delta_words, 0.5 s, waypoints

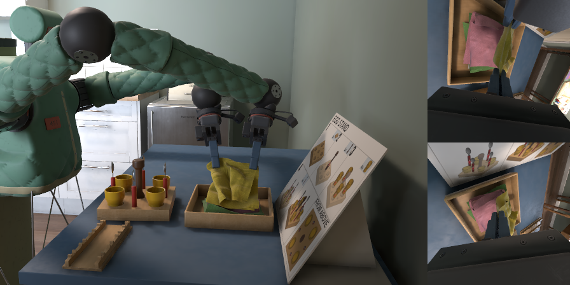R 111 294 1044, -18 86 -48, -8 -49 -87, 3. L 11 294 1052, 14 83 -55, -7 -54 -84, 2. Base. Camera 419, 0 22 98, 100 -2 0

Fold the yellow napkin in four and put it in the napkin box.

R left 1 up 17 near 19 tipnear 3 open 3 L left 4 up 18 near 18 tipnear 2 close 2 B500500500
